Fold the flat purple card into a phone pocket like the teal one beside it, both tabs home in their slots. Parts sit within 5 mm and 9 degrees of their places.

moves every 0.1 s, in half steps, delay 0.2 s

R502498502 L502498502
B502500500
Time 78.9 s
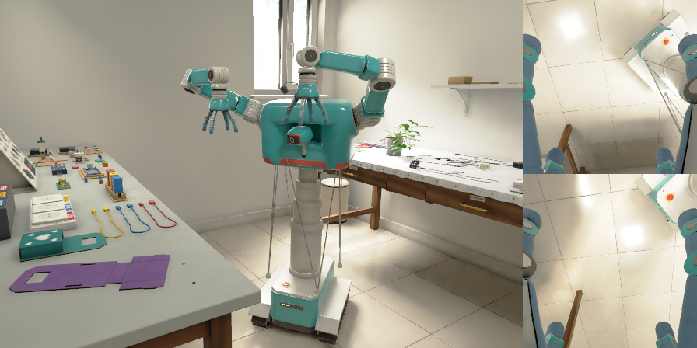C513 R451539631500600500593500464126t500427623i572500623m500572623r428500623e415490693 L532526576500600501407499536126t500573623i573500623m500427623r427500623e602485594

L500496502 B507500501
B513500502
R498498498 B520500504
B526500506
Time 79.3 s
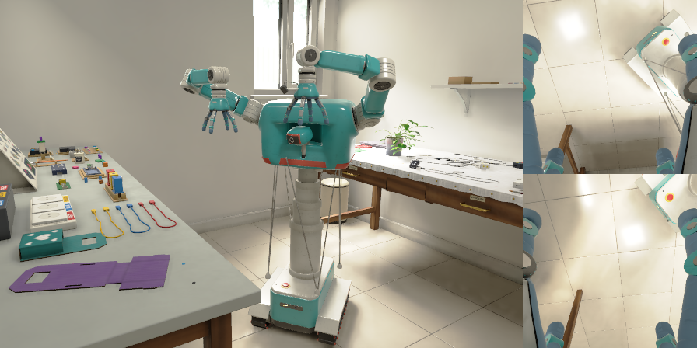C513 R450539629500600500593500464126t500427623i572500623m500572623r428500623e414490691 L531526573500600501407499536126t500573623i573500623m500427623r427500623e601485591

B533500508
L502498502 B539501508
B545501508
B550502507
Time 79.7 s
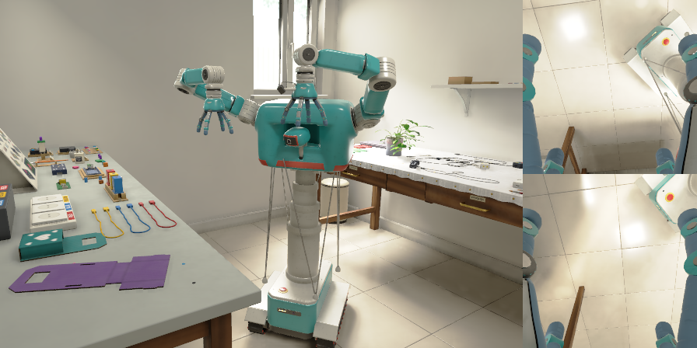C513 R446539614500600500594500466126t500427623i572500623m500572623r428500623e409490675 L529526560500600500406499534126t500573623i573500623m500427623r427500623e598485579

B555502506
B559502505
B563502504
B566503505
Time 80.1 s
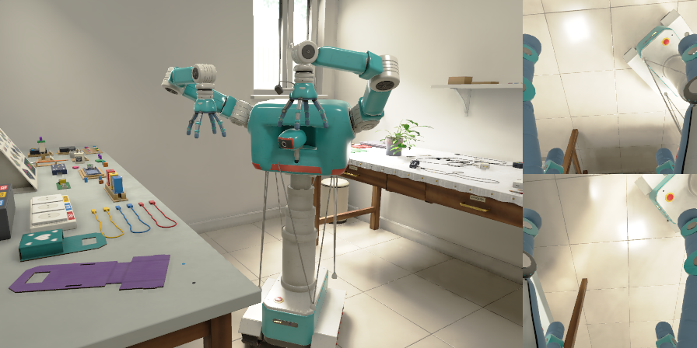C513 R440539588500600500595500469126t500427623i572500623m500572623r428500623e401490648 L525526537500600501405499531126t500573623i573500623m500427623r427500623e593485559

B568503505
B570503503
B572503501
B572503500
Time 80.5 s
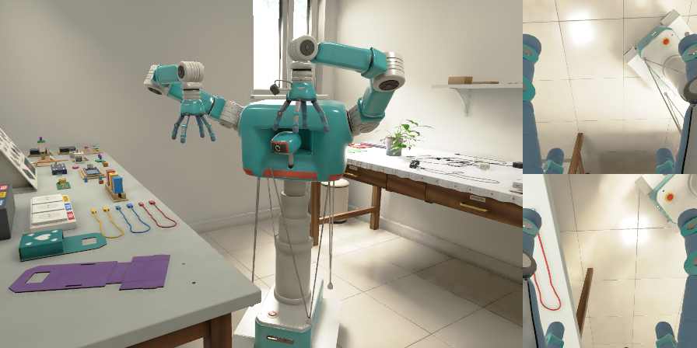C513 R434539555500600500596500473126t500427623i572500623m500572623r428500623e392490614 L521526508500600501404499527126t500573623i573500623m500427623r427500623e588485533

B573503497
B571502496
B570502494
B568502495
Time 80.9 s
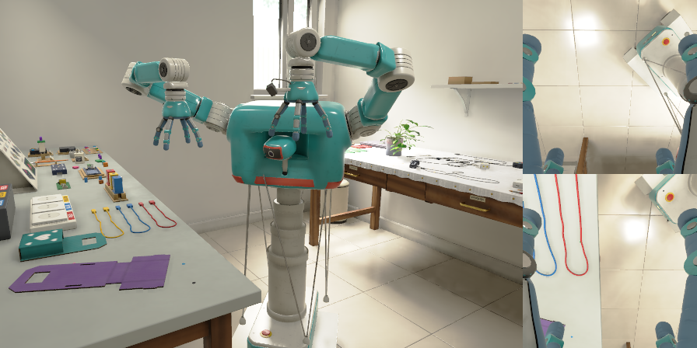C513 R430539525500600500597500477126t500427623i572500623m500572623r428500623e387490586 L518526481500600501403499523126t500573623i573500623m500427623r427500623e585485512

B566501495
B563501494
B559501495
B555501495
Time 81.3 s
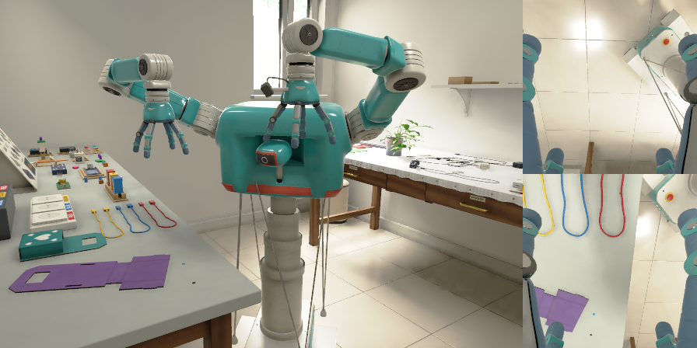C513 R425539491500600500598500480126t500427623i572500623m500572623r428500623e379490546 L515526449500600501402499520126t500573623i573500623m500427623r427500623e580485479

B550501493
B544500492
B539500491
B533500492
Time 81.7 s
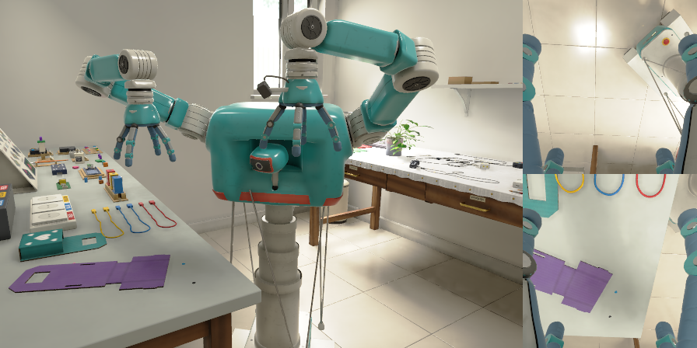C513 R423539470500600500598500482126t500427623i572500623m500572623r428500623e376490527 L513526430500600501402499518126t500573623i573500623m500427623r427500623e579485464

B526500492
B519500491
B513500491
hold
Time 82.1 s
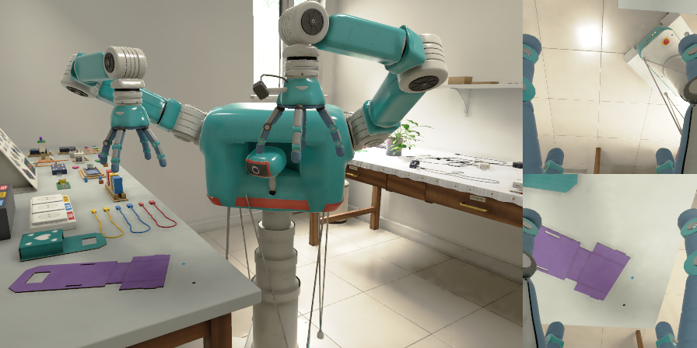C513 R421539456500600500598500482126t500427623i572500623m500572623r428500623e374490512 L512526417499600501402499518126t500573623i573500623m500427623r427500623e577485450

B501500488
B500499480
R499498504 B500499468
B499498455
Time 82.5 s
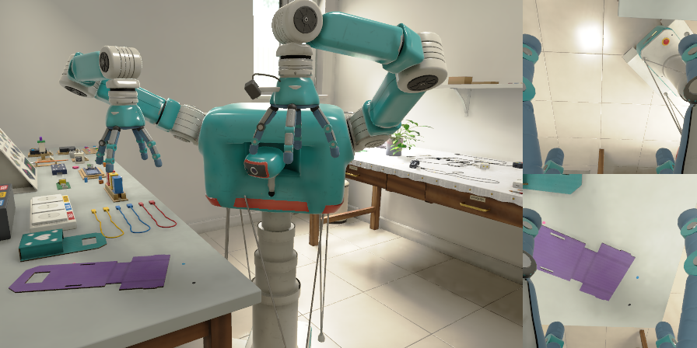C513 R418538458500600500598500479126t500427623i572500623m500572623r428500623e373490513 L507526415499600500402499521126t500573623i573500623m500427623r427500623e573485444

R498498502 L496498499 B499497445
B500495437
B501493431
R498498500 L498498500 B501490428
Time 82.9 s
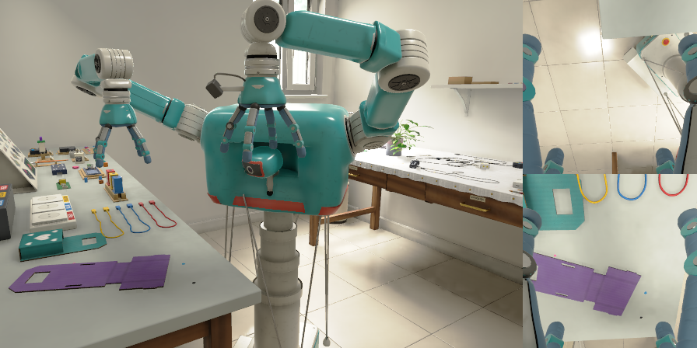C513 R410539470500600500594500466126t500427623i572500623m500572623r428500623e372490528 L492526416500600501406499534126t500573623i573500623m500427623r427500623e563485437

R498498502 B501488430
B501485435
B500482445
B499480455
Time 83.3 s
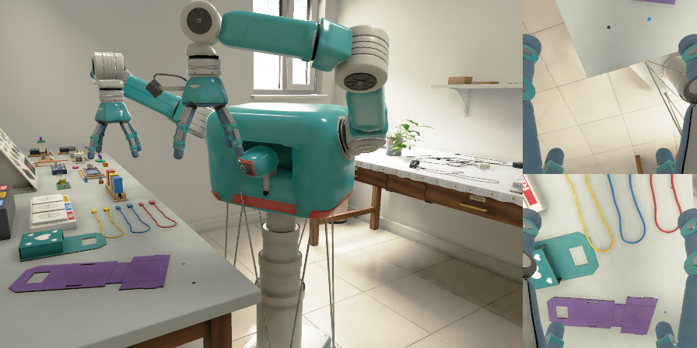C513 R397539495500600500582500443126t500427623i572500623m500572623r428500623e376490564 L463526422500600501418499557126t500573623i573500623m500427623r427500623e535485424

B498478463
R502498500 L502498502 B498476472
B498475484
R502496500
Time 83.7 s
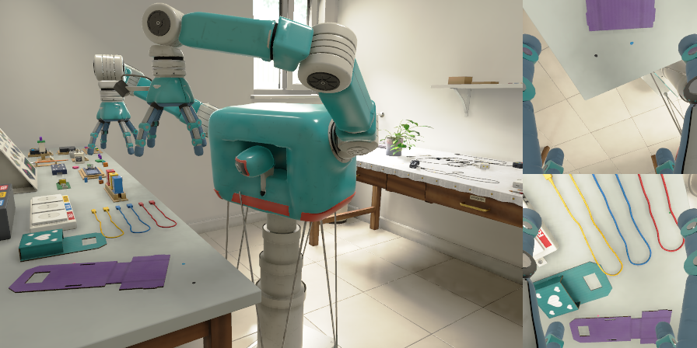C513 R393539507500600500575500434126t500427623i572500623m500572623r428500623e380490577 L451526426500600501425499566126t500573623i573500623m500427623r427500623e522485420

R502496500 L504496501
hold
hold
B500500500
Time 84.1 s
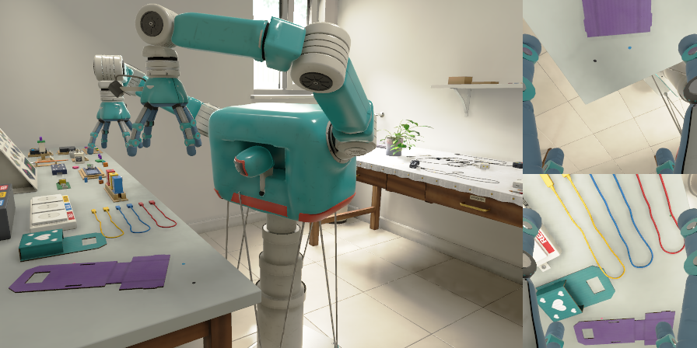C513 R393539507500600500575500434126t500427623i572500623m500572623r428500623e381490578 L450526426500600501425499566126t500573623i573500623m500427623r427500623e522485420

Lt500493503i496500502m500504502r504500502
Lt500469509i483500506m500517506r517500506
R501496508 L499496506t500441506i464500509m500536509r536500509
R504494513 L500492510t500422491i454500507m500546507r546500507
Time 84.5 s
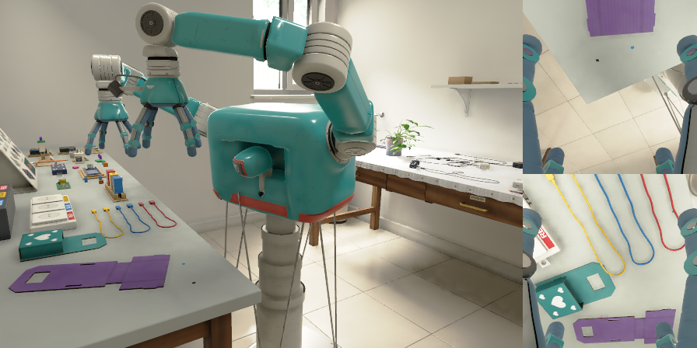C513 R392539505500600501575500434126t500427623i572500623m500572623r428500623e380490576 L450526425500600501425499566120t500565627i569500625m500431625r431500625e522486419

Lt500431480i457500502m500543502r543500502
R500500498 Li471500499m500529499r529500499
R500498498 L502498500i490500499m500510499r510500499
L506496501i497500499m500503499r503500499
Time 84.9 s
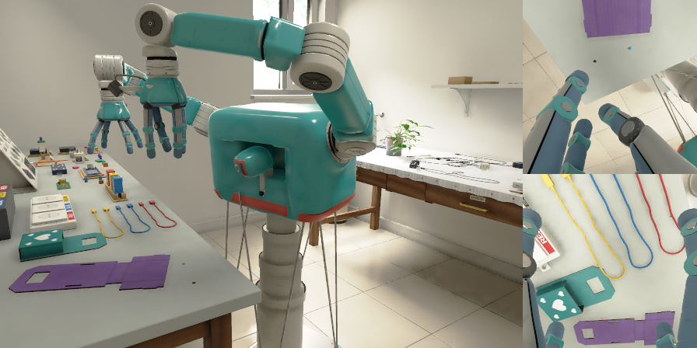C513 R393539507500600500575500434126t500427623i572500623m500572623r428500623e381490578 L449526426500600501425499566003t500489619i527500632m500473632r473500632e521485420

R502496498 Lt500501500i496500493m500509493r504500493
L502498498t500512507i494500479m500509478r506500479
Lt500517509i499500464m500507464r501500464
Lt500514507i504500467m500501465r496500467
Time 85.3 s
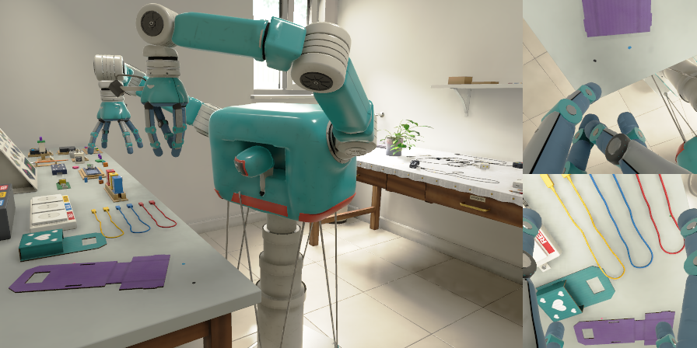C513 R393539507500600500575500434126t500427623i572500623m500572623r428500623e381490578 L450526426500600501425499566000t500482615i517500628m500479629r483500628e522485420

Lt500511505i507500479m500505471r493500479
R502498500 Lt500504501m500497491
Lt500504501i503500497m500497497r497500497
Lm500498499
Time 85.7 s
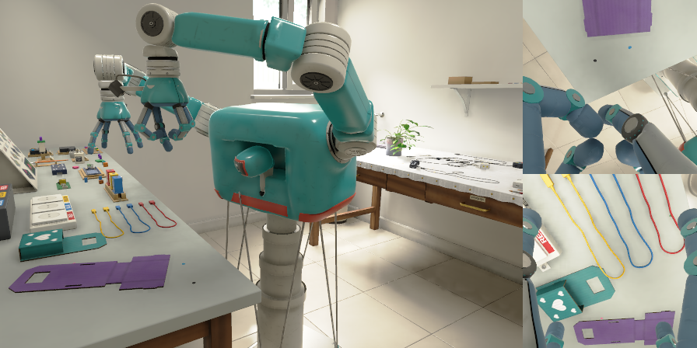C513 R393539507500600500575500434126t500427623i572500623m500572623r428500623e381490578 L450526426500600501425499566000t500497622i518500592m500483592r482500592e522485419

Rt500506503i497500502m500497502r503500502
Rt500526508i483500506m500483506r517500506
Rt500554507i464500509m500464509r536500509
Rt500575494i454500507m500454507r546500507
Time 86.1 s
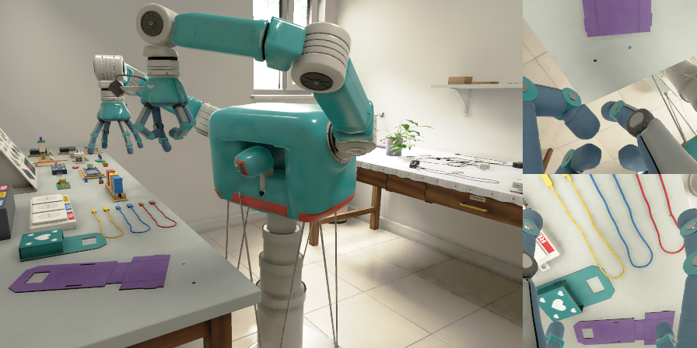C513 R393539507500600500575500434122t500434626i570500625m500570625r430500625e381490578 L450526426500600501425499566005t500500623i519500591m500481591r481500591e522485419

Rt500573480i458500502m500458502r542500502
Rt500548480
Ri488500499m500488499r512500499
Rt500504497i497500499m500500499r503500499
